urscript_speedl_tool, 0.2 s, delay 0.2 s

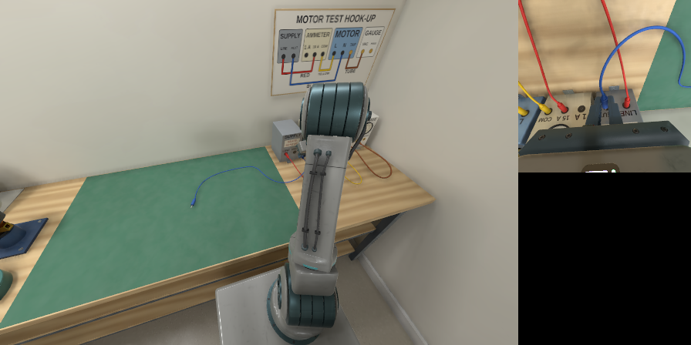R 208 522 660, -14 87 48, -96 0 -28, 11. Base. Camera 608, 0 70 72, 100 0 0

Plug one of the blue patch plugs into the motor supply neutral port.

speedl(in_tool([0.000, 0.004, 0.025, 0.00, 0.00, 0.00]), a=5)
rq_move(254)
set_base([0.000, 0.000, 0.00])
